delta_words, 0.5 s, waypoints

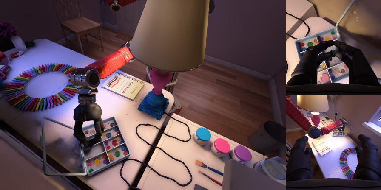R -244 194 810, 35 36 -87, -88 -21 -44, 126, tips 18 -74 147, 18 74 147, -18 74 147, -18 -74 147. L -157 515 219, 6 79 -61, -100 0 -10, 0, tips 18 8 146, 18 -6 146, -18 -13 145, -18 14 146. Camera 1336, 6 74 67, 100 -8 0

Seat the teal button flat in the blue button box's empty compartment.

R right 0 L right 6 down 4 near 4 ccw 3t500497499i500504498m500502500r500499499
